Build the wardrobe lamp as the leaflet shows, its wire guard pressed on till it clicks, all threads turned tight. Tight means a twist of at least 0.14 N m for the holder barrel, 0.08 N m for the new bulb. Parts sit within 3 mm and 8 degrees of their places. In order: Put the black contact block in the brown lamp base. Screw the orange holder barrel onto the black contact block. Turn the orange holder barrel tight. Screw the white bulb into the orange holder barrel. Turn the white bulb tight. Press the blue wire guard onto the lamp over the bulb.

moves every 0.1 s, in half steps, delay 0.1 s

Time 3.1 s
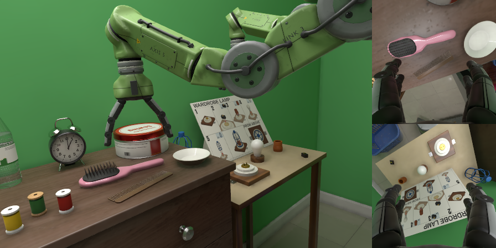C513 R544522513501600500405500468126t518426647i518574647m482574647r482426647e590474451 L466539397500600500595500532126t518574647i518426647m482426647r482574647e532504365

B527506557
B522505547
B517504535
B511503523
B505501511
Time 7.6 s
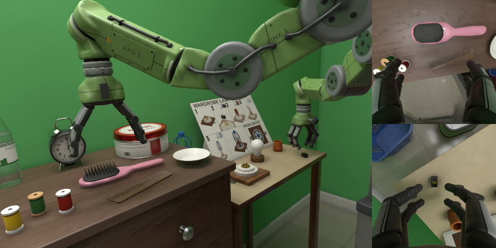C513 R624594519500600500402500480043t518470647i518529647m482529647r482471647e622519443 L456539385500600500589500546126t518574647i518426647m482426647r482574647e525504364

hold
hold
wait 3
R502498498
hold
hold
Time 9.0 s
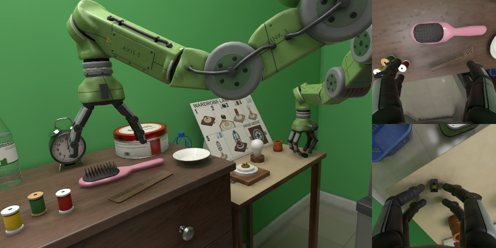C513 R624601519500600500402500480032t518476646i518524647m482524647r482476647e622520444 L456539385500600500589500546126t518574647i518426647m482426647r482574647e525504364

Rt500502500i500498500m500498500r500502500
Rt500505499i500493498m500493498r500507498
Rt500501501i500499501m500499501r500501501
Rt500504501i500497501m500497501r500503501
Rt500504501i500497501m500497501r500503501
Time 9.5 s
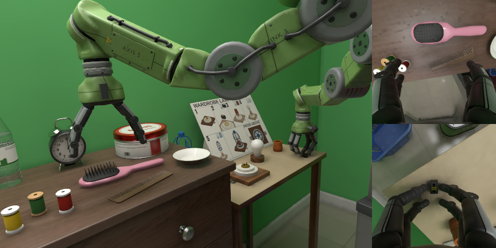C513 R623601519500600500402500480021t518481647i518518647m482518647r482482647e622520444 L456539385500600500589500546126t518574647i518426647m482426647r482574647e525504364

Rt500505500i500495500m500495500r500505500
Rt500506500i500495500m500495500r500505500
Rt500506500i500495500m500495500r500505500
Rt500500499i500499500m500495500r500505500
Ri500500499m500495500r500505500
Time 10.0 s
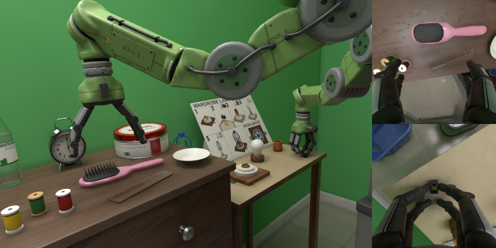C513 R623601519500600500402500480013t518486648i518515648m482511647r482489647e622520444 L456539385500600500589500546126t518574647i518426647m482426647r482574647e525504364

Rm500495500r500505500
Rm500495500r500506500
Rt500504499i500493498m500495498r500505498
Rt500511496i500483494m500487493r500513493
Rt500516493i500476489m500479487r500521487
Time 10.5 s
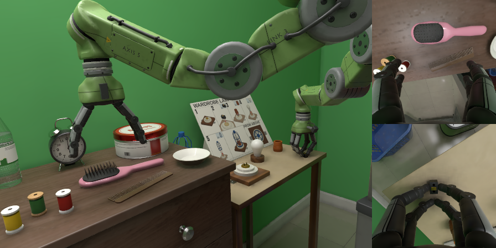C513 R623601519500600500402500480011t518486646i518513646m482506646r482494646e622520444 L456539385500600500589500546126t518574647i518426647m482426647r482574647e525504364

Rt500517492i500476488m500478487r500521487
Rt500518492i500476488r500521487
Rr500521488
hold
Rt500517492
hold
R500496498
R497476496500494500500
R488454490500486500500
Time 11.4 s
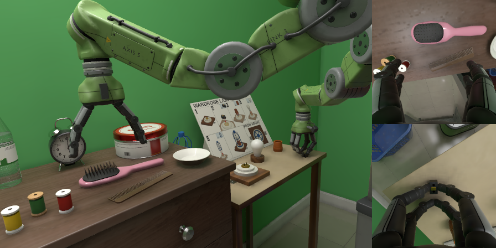C513 R623600519500600500402500478010t518487646i518513646m482505645r482495645e622520444 L456539385500600500589500546126t518574647i518426647m482426647r482574647e525504364

R461440472500468500500
R430440452500450500500
R405444440498432500500
R396452433498422500500
R392460430498414500500
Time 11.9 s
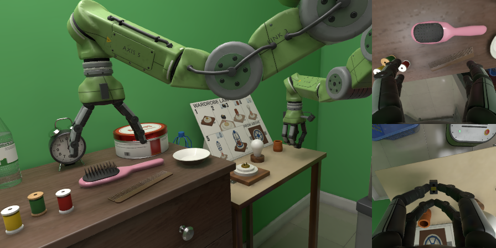C513 R605586508501600501422501437010t518487646i518513646m482505645r482495645e618519432 L456539385500600500589500546126t518574647i518426647m482426647r482574647e525504364

R392464430498410500500
R390468430498406500500
R389470429498406500500e483480472 Le500502500
R389474429498406502500
R389478429498408502500
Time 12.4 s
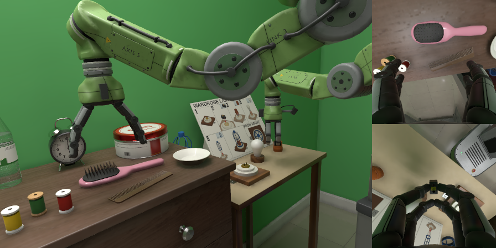C513 R577577491501600501492501400010t518487646i518513646m482505645r482495645e613515423 L456539385500600500589500546126t518574647i518426647m482426647r482574647e525504365

R389488427498412500500
R389496427498416500500
R399518435498428502500
R414538445498440502500
R446548464498460502500
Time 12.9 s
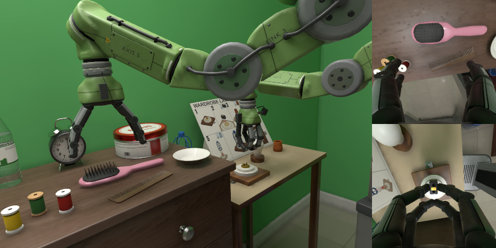C513 R551580475501600501556500417010t518487646i518513646m482505645r482495645e606515422 L456539385500600500589500546126t518574647i518426647m482426647r482574647e525504365

R477546481498476502500
R497530492
R502512498
hold
hold
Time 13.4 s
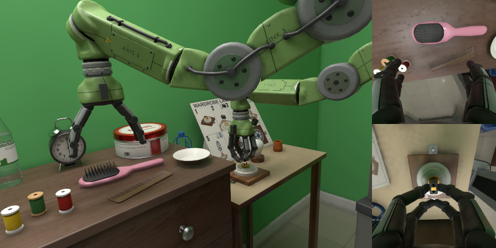C513 R547586472501600500564499424010t518487646i518513646m482505645r482495645e605517422 L456539385500600500589500546126t518574647i518426647m482426647r482574647e525504365

hold
hold
hold
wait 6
R504506497
R506514497
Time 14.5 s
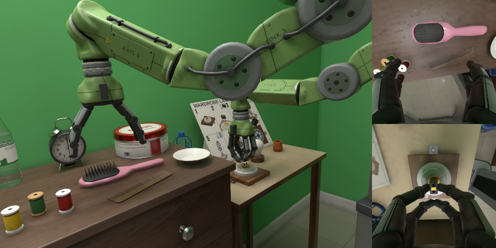C513 R547587472500600500564500424010t518487646i518513646m482505645r482495645e605517422 L456539385500600500589500546126t518574647i518426647m482426647r482574647e525504365

R504518497
R502516498
R502514500
R504514499
hold
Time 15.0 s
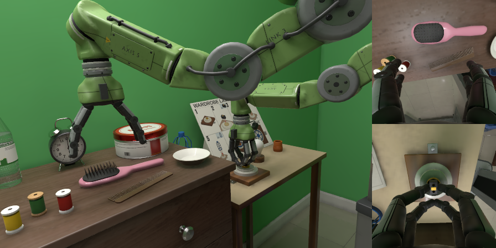C513 R548591472500600500564500424010t518487646i518513646m482505645r482495645e605518422 L456539385500600500589500546126t518574647i518426647m482426647r482574647e525504365

R502504498
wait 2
Rt500513494i500482492m500484491r500516491
Rt500504499i500493498m500494498r500506498
Rt500499500i500501500m500501500r500499500
Rt500499500i500501500m500501500r500499500
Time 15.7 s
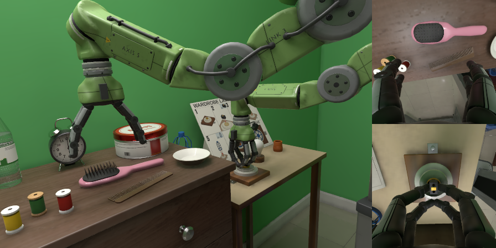C513 R548591472500600500564500424012t518486646i518514646m482506646r482494646e605518422 L456539385500600500589500546126t518574647i518426647m482426647r482574647e525504365

Rt500498500i500501500m500501500r500499500
Rt500498500i500502500m500502500r500498500
Rt500494500i500506500m500507500r500493500
Rt500493500i500509500m500512500r500488500
Rt500495500r500489500
R502498500t500499500i500502500m500507500
